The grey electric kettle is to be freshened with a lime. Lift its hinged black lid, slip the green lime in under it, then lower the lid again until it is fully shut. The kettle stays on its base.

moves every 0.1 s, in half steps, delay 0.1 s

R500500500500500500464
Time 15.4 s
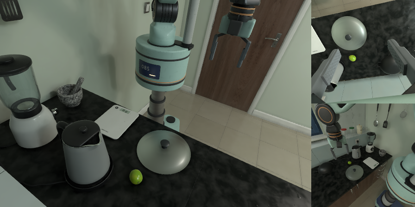C537 R563557390500600500587500451080e527455466

R493502497500504500500
R480506492500508500500
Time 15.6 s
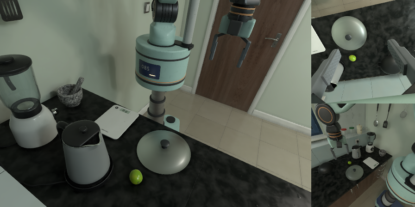C537 R563557389500600500587500451080e527455466

R457514485500518500500
R431522474500528500500
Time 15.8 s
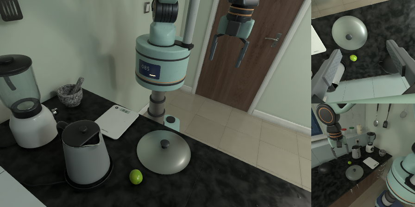C537 R561557389500600500586500449066e526455466

R407530467500538500500
R393534462500544500500
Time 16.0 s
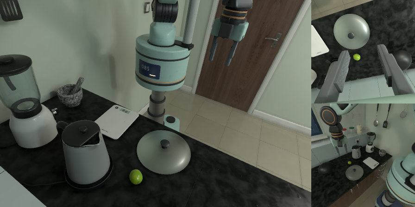C537 R555559387500600500581500442044e525456465

R387536459500546500500
R386538457500546500500
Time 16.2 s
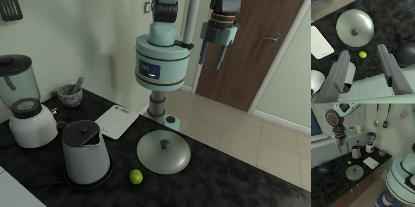C537 R546562383500600500573500432044e523456463

R384540456500546500500
R384540456500548500500
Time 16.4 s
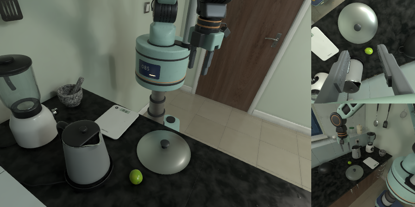C537 R537565380500600500563500423044e521458461

R381540457499548502500
R383540458499548502500
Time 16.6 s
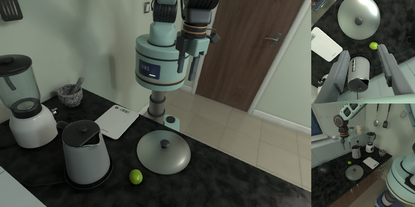C537 R528569376500600501552500415044e518460457

R383540458499548502500
R383540458498548499500
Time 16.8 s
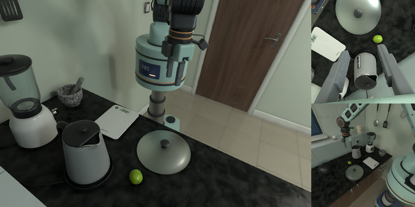C537 R518572373500600500540500408044e516463454

R381540457498548499500
R381540457498546499500
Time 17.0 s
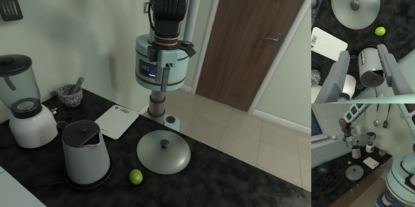C537 R508575369500600500527500404044e513466450

R382542455500546500500
R382544455499548502500
